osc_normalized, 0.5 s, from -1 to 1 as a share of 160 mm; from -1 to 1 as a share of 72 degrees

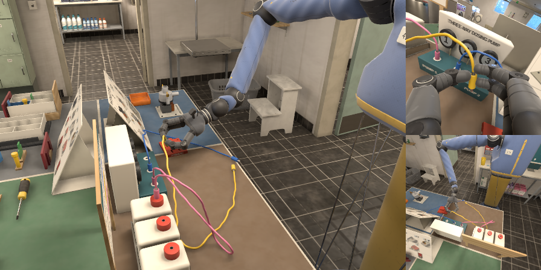R 734 -467 141, 93 22 -30, 31 -91 29, 5, tips 0 -16 158, 15 9 161, -15 15 160. Base. Camera 900 582 764, -26 -83 -49, -96 29 0

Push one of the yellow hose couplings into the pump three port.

[0.358, -0.120, -0.111, 0.259, -0.161, -0.107, 1.00, 0.000, 0.000, 0.000, 0.000, 0.000, 0.000, 0.000, 0.000, 0.000, 0.000, 0.000, 0.000]
